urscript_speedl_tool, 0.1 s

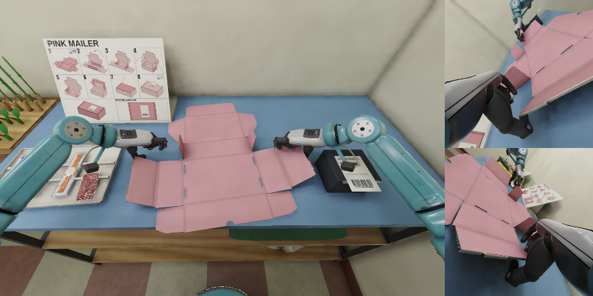R 217 475 377, -15 97 18, -90 -21 39, 29, tips 16 17 107, 16 77 108, 6 43 74. L -228 473 373, 15 97 19, -89 21 -40, 29, tips 16 -17 107, 16 -77 108, 6 -44 74. Base. Head 0 50. Camera 503, 0 76 64, 100 0 0

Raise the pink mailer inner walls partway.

speedl(in_tool([-0.046, 0.048, 0.037, -0.06, 0.12, -0.59]), a=5) # right
rq_move(180) # right
set_thumb([0.000, 0.000, 0.000]) # right
set_index([0.000, 0.000, 0.000]) # right
set_middle([0.000, 0.000, 0.000]) # right
speedl(in_tool([0.019, 0.049, -0.002, -0.06, -0.11, -0.51]), a=5) # left
rq_move(178) # left
set_thumb([0.000, 0.000, 0.000]) # left
set_index([0.000, 0.000, 0.000]) # left
set_middle([0.000, 0.000, 0.000]) # left
set_base([0.000, 0.000, 0.00])
set_head([0.00, 0.00])
